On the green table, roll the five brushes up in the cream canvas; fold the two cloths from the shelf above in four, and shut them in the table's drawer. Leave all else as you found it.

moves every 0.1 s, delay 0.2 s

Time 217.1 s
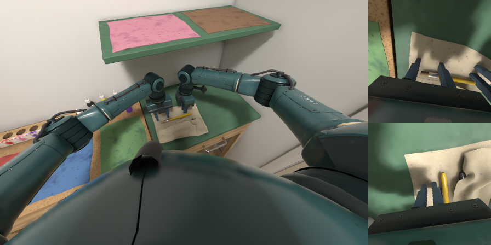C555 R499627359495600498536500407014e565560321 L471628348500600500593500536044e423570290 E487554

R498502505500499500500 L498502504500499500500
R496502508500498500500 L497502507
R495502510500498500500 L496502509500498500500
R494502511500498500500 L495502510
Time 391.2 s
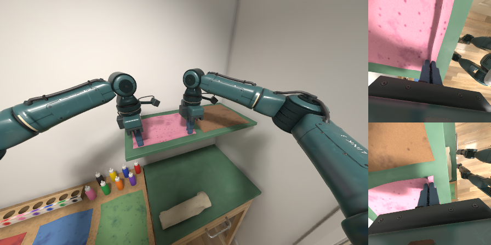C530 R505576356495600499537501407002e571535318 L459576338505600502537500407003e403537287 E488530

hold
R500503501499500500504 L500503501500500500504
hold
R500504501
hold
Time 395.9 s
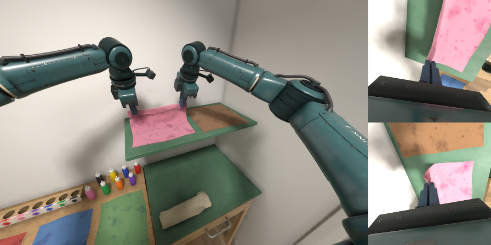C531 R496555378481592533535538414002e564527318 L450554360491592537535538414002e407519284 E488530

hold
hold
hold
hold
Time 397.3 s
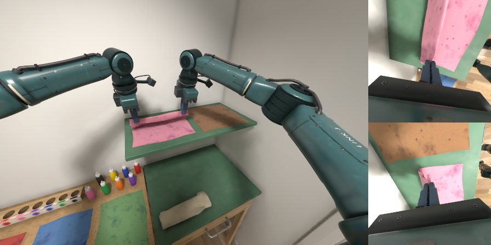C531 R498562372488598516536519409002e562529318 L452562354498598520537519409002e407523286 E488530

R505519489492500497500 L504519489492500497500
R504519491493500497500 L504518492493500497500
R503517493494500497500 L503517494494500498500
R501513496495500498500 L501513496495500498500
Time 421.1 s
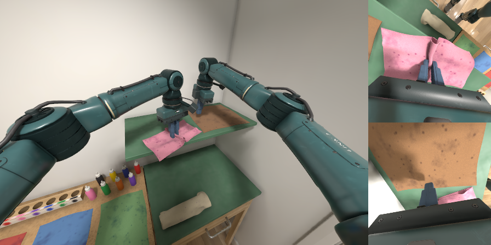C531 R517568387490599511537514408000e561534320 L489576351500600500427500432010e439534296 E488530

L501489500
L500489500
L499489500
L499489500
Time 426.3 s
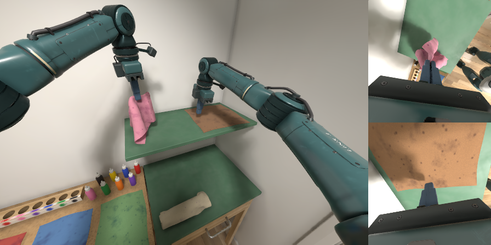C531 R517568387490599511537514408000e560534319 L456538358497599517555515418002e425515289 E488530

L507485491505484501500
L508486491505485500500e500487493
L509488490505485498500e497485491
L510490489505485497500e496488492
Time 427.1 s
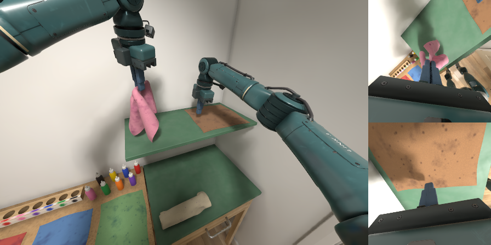C531 R517568387490599511537514408000e561534319 L463527349489595528585523453002e423506284 E488530

L510491488506485497500e501486491
L510491488506485497500
L510492489505485496500
L511493488505485496500
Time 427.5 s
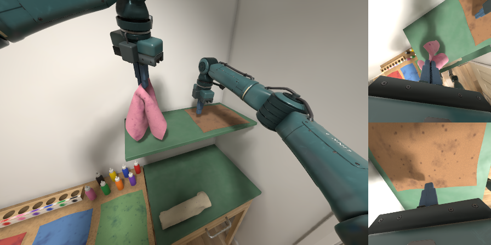C531 R517568387490599511537514408000e560534320 L468523345487593535594523475002e423501281 E488530

L511495488506485496500
L511497487506486495500
L511498487505486494500
L510498487505485494500
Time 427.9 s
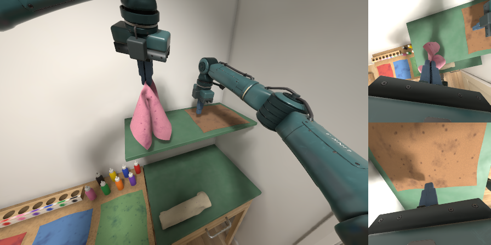C531 R517568387490599511537514408000e560534319 L473521339484590540599517501002e424498279 E488530

L511499487505485495500
L511499487506486495500e503492494
L511499488506487495500e503491493
L509499489505487495500e504489491
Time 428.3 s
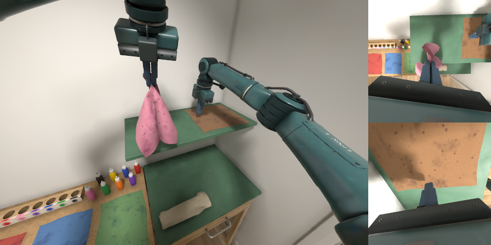C531 R517568387490599511537514408000e560534319 L477520334483589543597509520002e424496277 E488530

L507499491503490496500e504490491
L505499494502494497500e503491493
L503500497501497498500e502495496
hold
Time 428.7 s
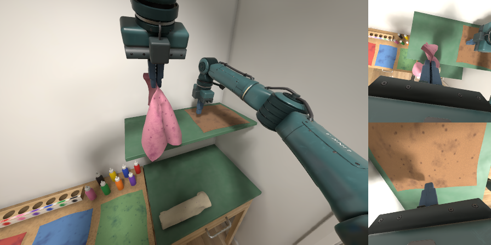C531 R517568387490599511537514408000e560534319 L481519330481587546593501536002e426492274 E488530

hold
hold
hold
hold
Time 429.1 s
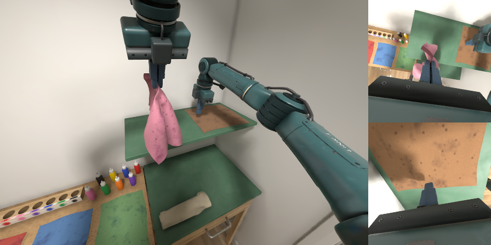C531 R517568387490599511537514408000e560534319 L481519329482587546593500538002e426491273 E488530

hold
hold
hold
hold
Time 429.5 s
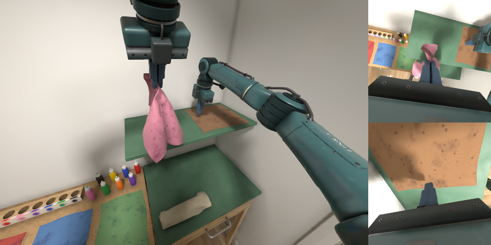C531 R517568387490599511537514408000e560534319 L481519329482587546593500538002e426491273 E488530

hold
hold
hold
hold
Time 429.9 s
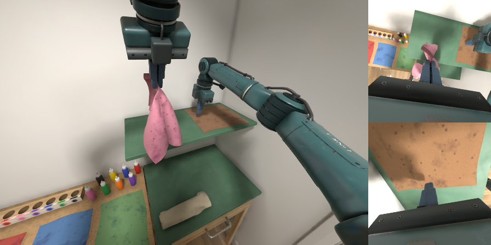C531 R517568387490599511537514408000e560534319 L481519329482587546593500538002e426491273 E488530

hold
hold
L500500500500501501500
L500500500500503502500
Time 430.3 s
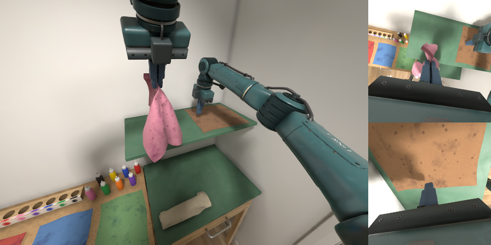C531 R517568387490599511537514408000e560534319 L481519329482587546593500538002e426491273 E488530

L501500500499505503500
L502499500498507504500
L503500500498509505500
L503500500498510505500
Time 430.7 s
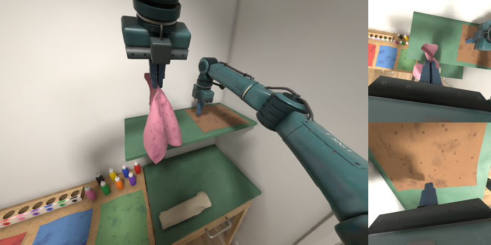C531 R517568387490599511537514408000e561534319 L482519329481587546595503532002e426491273 E488530

L502500499498510505500
L502500499498510505500
L502500500498510505500
L503500500498509505500
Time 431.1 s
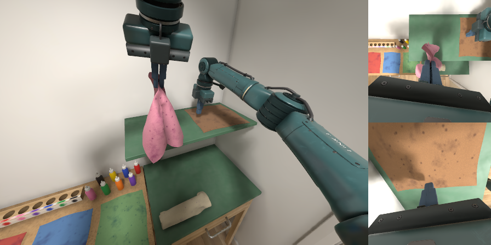C531 R517568387490599511537514408000e560534319 L483519329481587546598511518002e427491274 E488530

L503500500498509505500
L502500500498510506500
L502500500498510506500
L502500499498510505500
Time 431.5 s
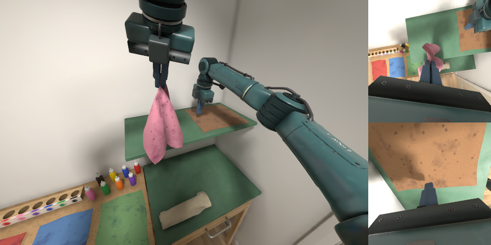C531 R517568387490599511537514408000e560534319 L484519329481587546598519504002e428492274 E488530

L503499499498510505500
L502499500498510505500
L503500500498510505500
L502500500498510505500e502498499
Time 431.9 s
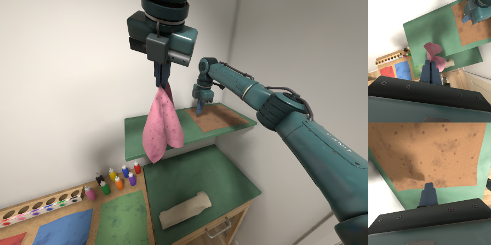C531 R517568387490599511537514408000e560534319 L485519329481586546595528487002e429492275 E488530

L502500499498509505500
L502500499498508504500
L502500500499507503500
L501500500499505503500
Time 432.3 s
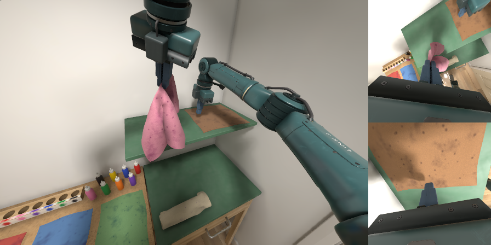C531 R517568387490599511537514408000e560534319 L486519329481587546590534474002e430492275 E488530

hold
hold
hold
hold
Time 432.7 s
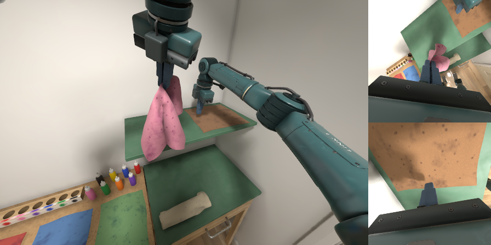C531 R517568387490599511537514408000e560534319 L486519329481586546588536470002e430492275 E488530

hold
hold
hold
hold
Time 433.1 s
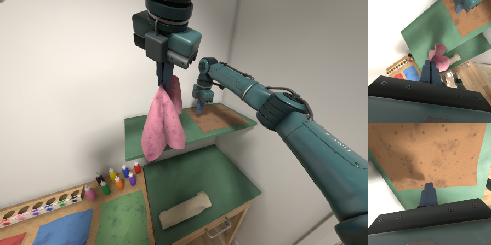C531 R517568387490599511537514408000e560534319 L486519329481586547588536470002e430492275 E488530

hold
hold
L500502503
L499504505
L498507509
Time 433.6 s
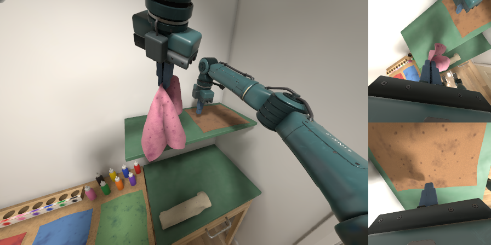C531 R517568387490599511537514408000e560534319 L486519329481586547588536470002e430492275 E488530

L496510512
L495511514
L495511515
L495510516
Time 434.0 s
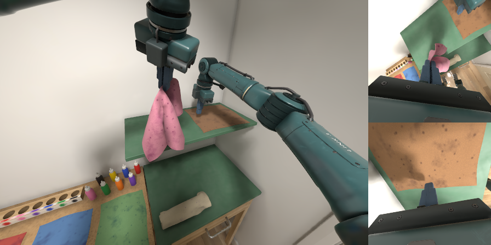C531 R517568387490599511537514408000e560534319 L485523333481586546588536470002e429494277 E488530

L495510516
L495509516
L494509517501500499500
L494510516
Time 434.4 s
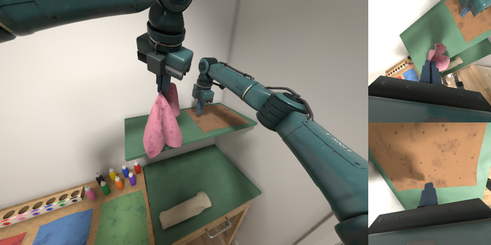C531 R517568387490599511537514408000e561534319 L483527339481587546588536470002e429497279 E488530

L494511515500500500500e500505504
L495512514e501504503
L496513513
L496514513
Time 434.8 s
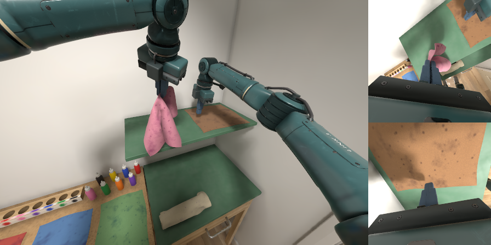C531 R517568387490599511537514408000e561534319 L481531345481586547589535470002e429500281 E488530

L495514513
L495514513
L496514513
L496514513
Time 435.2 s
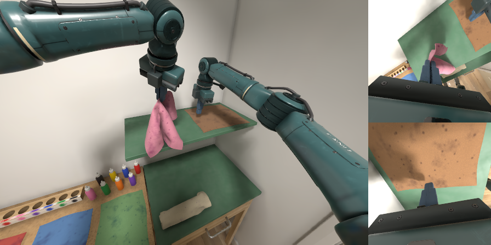C531 R517568387490599511537514408000e561534319 L479537351481586547589535470002e428503283 E488530

L496514513
L495514513
L495514512
L496515512
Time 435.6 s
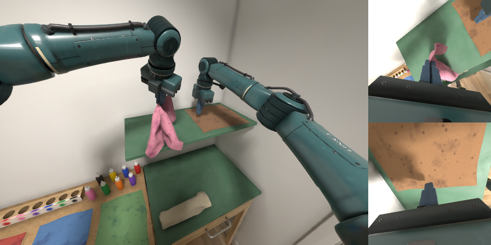C531 R517568387490599511537514408000e560534319 L477543357481586547589536470002e428507286 E488530

L496515512
L496515512
L495515512
L495515512
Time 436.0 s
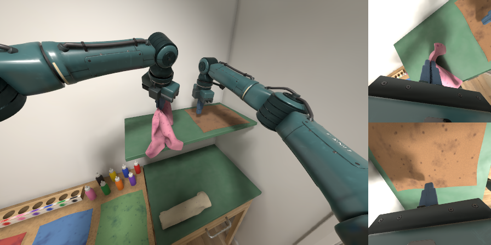C531 R517568387490599511537514408000e560534319 L475550362481586547588536470002e429512289 E488530

L496515512e502506503
L496514511
L497513510
L497511508
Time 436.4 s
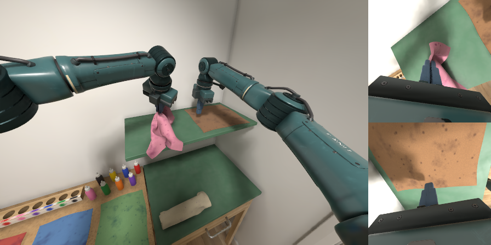C531 R517568387490599511537514408000e561534319 L473555367481586547588536470002e429514290 E488530

L498507506
hold
hold
hold
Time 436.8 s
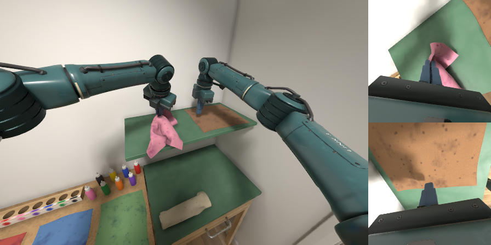C531 R517568387490599511537514408000e561534319 L472560371481586547588536470002e430517291 E488530

hold
L499501501500500499490
L499504501
L499507502
L499509502
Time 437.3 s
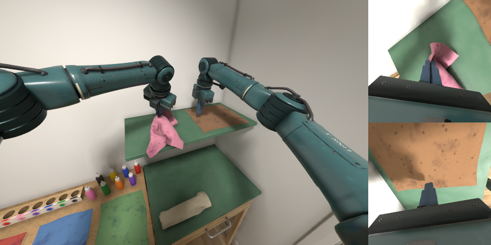C531 R517568387490599511537514408000e560534319 L471560371481586547589535470002e430517291 E488530

L499510503
L499511503500500500510
L499510503500500500504
L499508503500500500503
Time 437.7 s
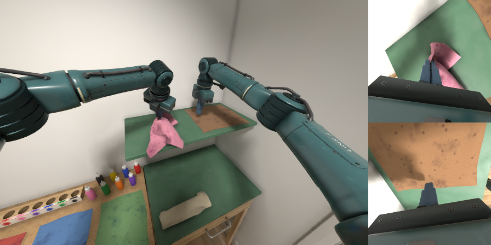C531 R517568387490599511537514408000e560534319 L471564372482587547589535470002e429519292 E488530

L499505502
L499503501500500500512
hold
L500501500
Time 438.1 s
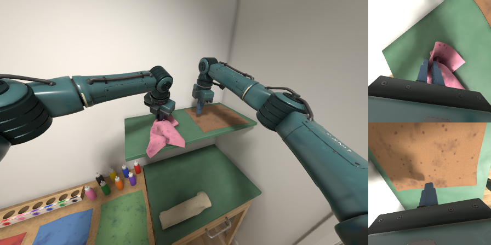C531 R517568387490599511537514408000e560534319 L471567373482587547589535470015e429521292 E488530

hold
L500500500500500500509
L500499499
L499497499499501501505
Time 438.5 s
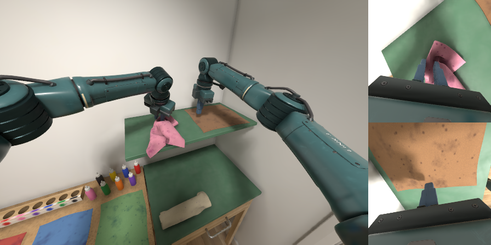C531 R517568387490599511537514408000e560534319 L470568373482587547589535470024e429521292 E488530

L499493497499504502500
L498489495500506503504
L497486494500507504500
L496484494500508505503
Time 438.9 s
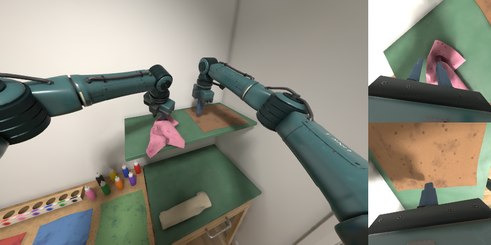C531 R517568387490599511537514408000e560534319 L470566372482587547587536466037e429521292 E488530

L497484493499508505500
L498486494499507505500e497488494
L498489495500505504500
L498493497500504503500
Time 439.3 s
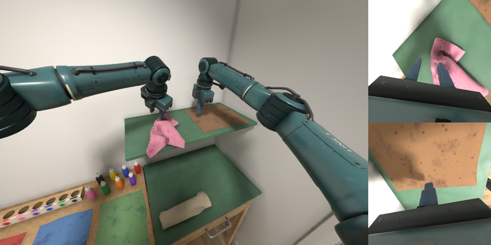C531 R517568387490599511537514408000e561534319 L469558369481585548579543456041e426516290 E488530

hold
L500499500
L500500500
hold
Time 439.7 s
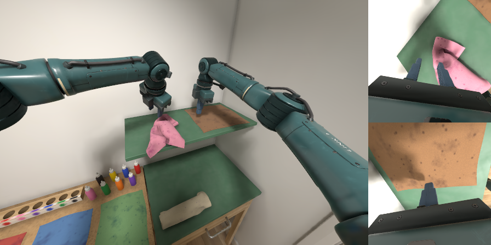C531 R517568387490599511537514408000e561534319 L468557368480585549576545453041e425514289 E488530

B499500500
B490500500
B475500500
B460500500
B451500500
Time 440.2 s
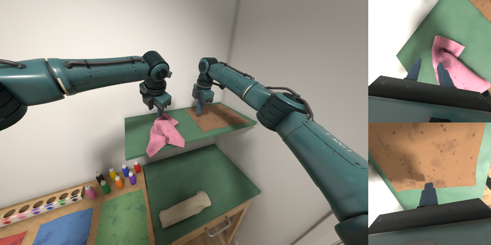C531 R517569387490599510537513408000e561534318 L468557368480585549576544453041e426514287 E488530

B450500500
B458500500
B473500499
hold
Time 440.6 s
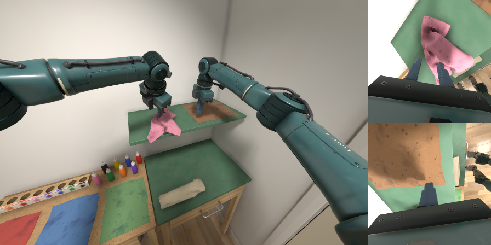C530 R517568387490599511537514408000e560534322 L468556368480585549576545453041e425514292 E488530

hold
hold
hold
R500498498
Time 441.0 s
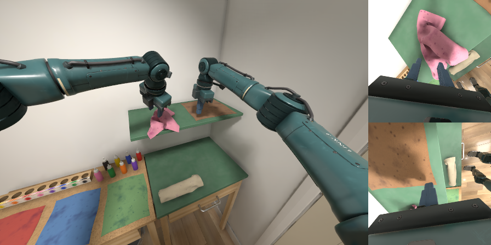C531 R517568387490599511537514408000e561534319 L468557368480585549576545453041e425514288 E488530

hold
hold
R499500499502500501510 L500501499501502501500
R498498494505500502500 L500501495502504503503
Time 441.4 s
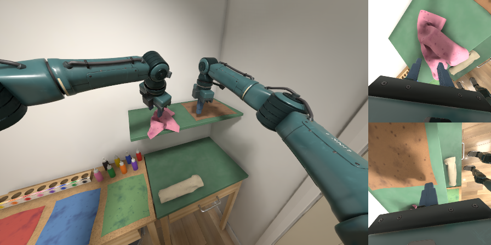C530 R517568387490599511537514408000e560534320 L468557368480585549576545453041e425514289 E488530

R498496489510500505500 L499502491504506506500
R496495485513499507511 L499504489505509508500
R496495483515499507500 L499505488506511509500
R495494482516500508507 L499504487507511510500
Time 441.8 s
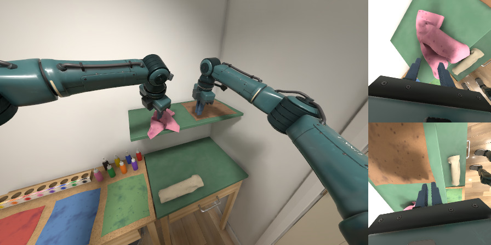C531 R516567383484596523536528411018e573538318 L468558365479581555568553449044e421513287 E488530

R494494481516499508500 L499504487507511510500
R494495481515499508506 L500504487506511510500
R492498481515499508500 L500504486506511510500
R491502482516499508504 L500505486507511510503
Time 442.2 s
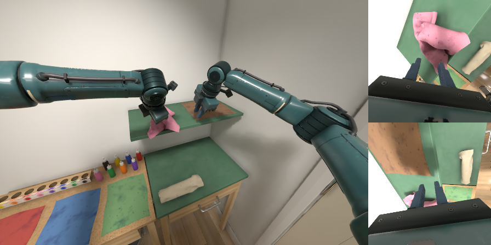C531 R514564377475587543533549419029e585541314 L468559360478573565553565445044e417511285 E488530

R489506482516498508500 L500505487507512510500e492493493
R488507483516498508504 L500505487507511510500
R487508483516498508500 L500506487508509509500
R487508483516498507504 L500509487509507508500
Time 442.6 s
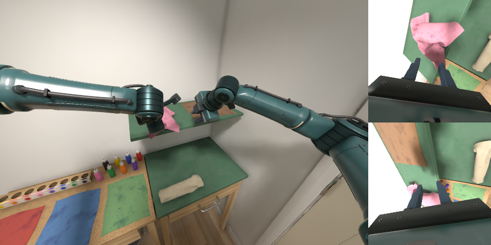C531 R510566369464571561527570434039e595547308 L468561354480562576533577446047e414509282 E488530

R488508483516499507500 L499513488511505508500
R487509483516499508500e506516493 L499516487514503507500
R486511485516500507500 L500517487515502506500
R484513487516501506503 L500518488515502505500
